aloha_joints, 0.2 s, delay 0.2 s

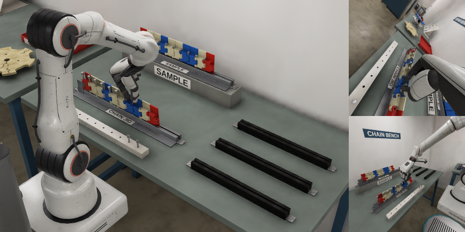R joints -10 2 124 34 52 -124, 500 191 126, 18 -5 -98, 11 99 -3, 6, tips 21 46 177, 23 82 179, 9 64 89, -15 61 80, -31 60 72. Torso joints 516. Base. Camera -471 -874 1097, 60 53 -60, 65 -76 -2
[-0.167, 0.029, 2.166, 0.590, 0.909, -2.159, 0.04, 0.021, 0.046, 0.177, 0.023, 0.082, 0.179, 0.009, 0.064, 0.089, -0.015, 0.061, 0.080, -0.031, 0.060, 0.072, 0.516, 0.000, 0.000, 0.000]

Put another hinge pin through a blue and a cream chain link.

[-0.027, -0.070, 2.324, 0.576, 1.012, -2.314, 0.16, 0.021, 0.037, 0.177, 0.021, 0.096, 0.178, 0.009, 0.062, 0.101, -0.014, 0.058, 0.090, -0.030, 0.056, 0.080, 0.516, 0.000, 0.000, 0.000]
